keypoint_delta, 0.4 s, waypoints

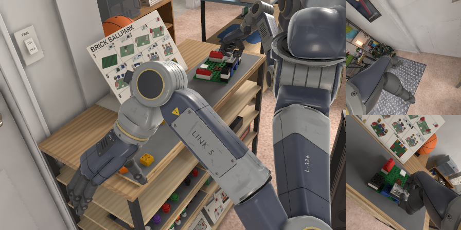R 196 674 1273, 1 100 0, -90 1 43, 4, tips 18 33 107, 18 61 107, 6 44 74, -10 40 66, -21 39 59. L -154 459 395, 0 100 0, 95 0 31, 96, tips 15 12 123, 21 -106 124, 4 -106 125, -13 -107 122, -28 -104 102. Base. Camera 755, -5 60 80, 100 9 0

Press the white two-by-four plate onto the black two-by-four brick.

R500513499505501498497501502t500500500i500500500m500500500r499500500l500500500 L500500499 B500500500
